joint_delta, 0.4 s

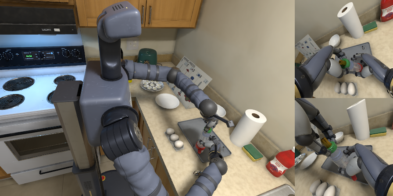R joints 27 36 -39 94 89 -38 22, 541 -51 1021, -19 86 -47, 98 21 0, 40, tips 15 20 124, 23 74 125, 6 75 125, -10 43 56, -22 42 51. L joints 82 2 -86 88 48 -108 110, 538 -50 1107, -1 0 -100, -86 -52 1, 32, tips 15 -25 124, 24 -72 125, 6 -73 125, -10 -40 63, -21 -39 56. Torso joints 830. Base. Camera 50 -524 1719, 21 77 -61, 97 -20 9

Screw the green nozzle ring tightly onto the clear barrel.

R498498499496501502495485t502525494i499487497m500487496r500500500l500500500 L530558459569510625385485t501485497i499509498m500510498r500500496l500500497 T503 B500500500
